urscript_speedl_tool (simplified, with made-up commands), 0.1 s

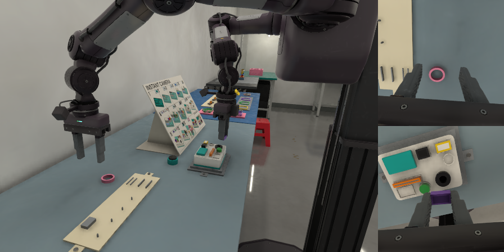R 131 286 797, 0 100 0, 46 0 89, 29. L -264 284 590, 0 100 1, -95 0 30, 56. Base. Camera 391, 1 31 95, 100 -3 0

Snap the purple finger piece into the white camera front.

right: speedl(in_tool([-0.004, -0.189, -0.001, 0.02, -0.01, -0.52]), a=5)
right: rq_move(255)
left: speedl(in_tool([0.000, 0.000, 0.000, 0.00, 0.00, 0.00]), a=5)
left: rq_move(126)
set_base([0.000, 0.000, 0.00])
